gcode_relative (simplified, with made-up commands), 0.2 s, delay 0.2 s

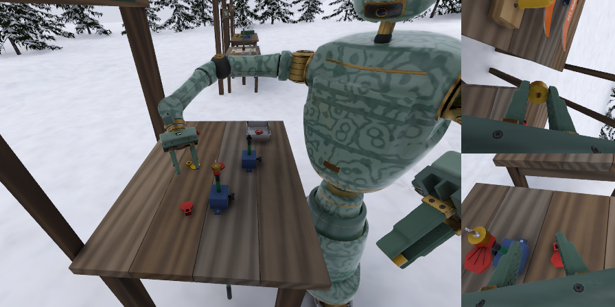R 588 -223 153, 17 74 -65, 97 -23 0, 48. L 516 270 295, 73 -21 -66, 56 -37 74, 25. Base. Camera 756 275 546, -46 -69 -56, -82 58 -4

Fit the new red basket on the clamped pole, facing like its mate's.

T1 G91 G1 X7.1 Y-5.8 Z-35.2 A1.2 B0.0 C-1.0 S48.0
T2 G91 G1 X0.0 Y0.0 Z0.0 A0.0 B0.0 C0.0 S0.0
